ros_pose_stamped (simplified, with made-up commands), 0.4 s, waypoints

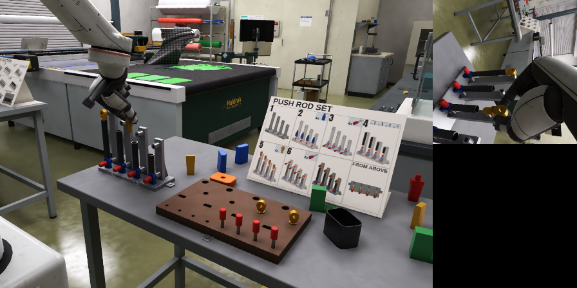R 595 197 206, 64 0 -77, 6 100 5, 7, tips 21 48 176, 22 87 178, 10 64 89, -14 60 79, -31 59 72. Base. Camera -53 -539 462, 79 51 -33, 55 -83 2
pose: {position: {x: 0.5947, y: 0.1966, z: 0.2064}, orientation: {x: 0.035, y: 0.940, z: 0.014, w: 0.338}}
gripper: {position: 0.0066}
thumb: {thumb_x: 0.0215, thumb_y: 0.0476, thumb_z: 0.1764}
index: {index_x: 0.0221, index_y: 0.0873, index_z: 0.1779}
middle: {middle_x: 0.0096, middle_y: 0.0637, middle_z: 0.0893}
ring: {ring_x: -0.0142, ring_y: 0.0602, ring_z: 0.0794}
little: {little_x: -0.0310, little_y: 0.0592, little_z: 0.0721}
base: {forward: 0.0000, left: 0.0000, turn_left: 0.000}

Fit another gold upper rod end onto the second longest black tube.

pose: {position: {x: 0.6139, y: 0.2725, z: 0.2046}, orientation: {x: 0.024, y: 0.940, z: 0.032, w: 0.338}}
gripper: {position: 0.0000}
thumb: {thumb_x: 0.0224, thumb_y: 0.0613, thumb_z: 0.1724}
index: {index_x: 0.0240, index_y: 0.0742, index_z: 0.1738}
middle: {middle_x: 0.0095, middle_y: 0.0638, middle_z: 0.0893}
ring: {ring_x: -0.0144, ring_y: 0.0606, ring_z: 0.0790}
little: {little_x: -0.0304, little_y: 0.0591, little_z: 0.0721}
base: {forward: -0.0002, left: -0.0002, turn_left: 0.000}
